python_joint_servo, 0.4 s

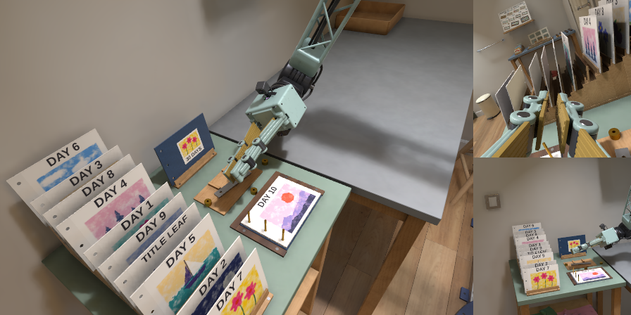R joints 13 67 89 78 82 56, 891 134 127, 10 97 -21, 84 -20 -51, 13. Torso joints 163. Base. Camera 664 544 574, 36 -66 -66, -90 -42 -7
arm.servo_j([0.232, 1.164, 1.552, 1.368, 1.434, 0.976])
arm.gripper.move(0.013)
torso.move(0.163)
base.move(0.000, 0.000, 0.000)

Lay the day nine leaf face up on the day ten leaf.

arm.servo_j([0.139, 1.151, 1.536, 1.475, 1.390, 0.690])
